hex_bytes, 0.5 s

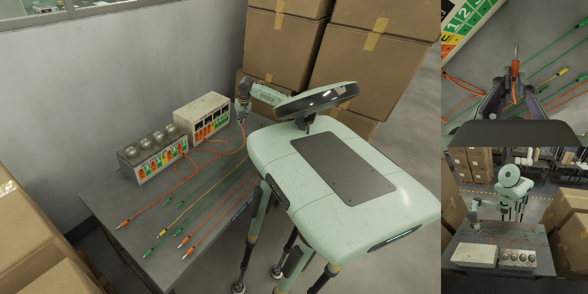R 142 807 1141, -2 100 10, 98 0 19, 13. Base. Camera 952, 2 67 75, 100 -3 0

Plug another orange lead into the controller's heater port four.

7324A298D87381335DFF0800800800
